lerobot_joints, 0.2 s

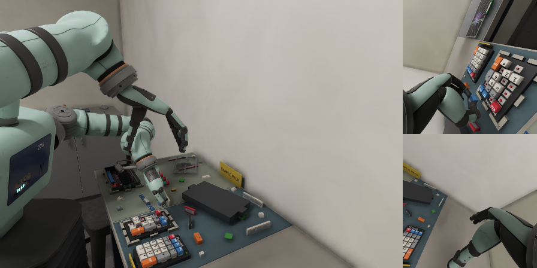R joints 130 83 -73 116 -120 108 -152, 480 -201 1139, 0 0 -100, 100 0 0, 81, tips 13 -10 103, 18 89 104, 3 90 105. L joints 80 49 -61 126 75 -84 47, 472 23 868, 28 14 -95, -42 91 1, 5, tips 15 -26 90, 15 -50 92, 6 -37 55. Torso joints 154. Base. Camera 524 -631 1297, 9 95 -30, 100 -9 2
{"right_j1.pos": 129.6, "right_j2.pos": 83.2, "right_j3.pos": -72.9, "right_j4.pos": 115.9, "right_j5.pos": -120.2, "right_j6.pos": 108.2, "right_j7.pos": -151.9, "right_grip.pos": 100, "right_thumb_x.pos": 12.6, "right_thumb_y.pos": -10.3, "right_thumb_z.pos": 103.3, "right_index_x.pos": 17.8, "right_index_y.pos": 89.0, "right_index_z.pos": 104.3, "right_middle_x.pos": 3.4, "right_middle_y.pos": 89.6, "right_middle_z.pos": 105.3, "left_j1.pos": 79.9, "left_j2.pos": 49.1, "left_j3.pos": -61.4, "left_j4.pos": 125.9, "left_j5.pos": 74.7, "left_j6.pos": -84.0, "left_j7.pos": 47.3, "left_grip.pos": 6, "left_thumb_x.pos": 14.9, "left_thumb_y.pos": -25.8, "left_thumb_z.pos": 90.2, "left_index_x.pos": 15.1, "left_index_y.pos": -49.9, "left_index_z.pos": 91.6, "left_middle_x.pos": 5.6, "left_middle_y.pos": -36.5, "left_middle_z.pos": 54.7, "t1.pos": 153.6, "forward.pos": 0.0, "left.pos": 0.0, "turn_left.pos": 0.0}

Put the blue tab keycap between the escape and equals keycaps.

{"right_j1.pos": 129.5, "right_j2.pos": 83.2, "right_j3.pos": -72.8, "right_j4.pos": 115.9, "right_j5.pos": -120.2, "right_j6.pos": 108.2, "right_j7.pos": -151.8, "right_grip.pos": 100, "right_thumb_x.pos": 12.6, "right_thumb_y.pos": -10.3, "right_thumb_z.pos": 103.3, "right_index_x.pos": 17.8, "right_index_y.pos": 89.0, "right_index_z.pos": 104.3, "right_middle_x.pos": 3.4, "right_middle_y.pos": 89.6, "right_middle_z.pos": 105.3, "left_j1.pos": 77.3, "left_j2.pos": 47.8, "left_j3.pos": -62.7, "left_j4.pos": 125.5, "left_j5.pos": 70.7, "left_j6.pos": -83.0, "left_j7.pos": 47.1, "left_grip.pos": 0, "left_thumb_x.pos": 15.4, "left_thumb_y.pos": -29.6, "left_thumb_z.pos": 88.5, "left_index_x.pos": 15.8, "left_index_y.pos": -46.4, "left_index_z.pos": 89.7, "left_middle_x.pos": 5.5, "left_middle_y.pos": -36.5, "left_middle_z.pos": 55.2, "t1.pos": 153.6, "forward.pos": -0.1, "left.pos": 0.0, "turn_left.pos": 0.0}
